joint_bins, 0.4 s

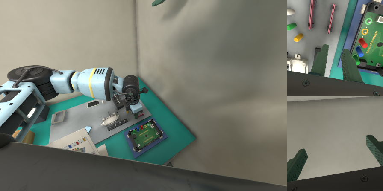R joints 161 2 -137 66 -27 19 -95, 631 53 1461, 76 56 -33, -17 -33 -93, 110. L joints 102 30 -100 107 -95 80 26, 422 104 955, 1 0 -100, -79 -61 -1, 26. Torso joints 493. Base. Camera 126 11 1418, 69 10 -71, 14 -99 0

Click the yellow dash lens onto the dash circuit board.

128 128 128 128 128 128 128 255 124 144 129 97 131 124 83 59 128 128 128 128
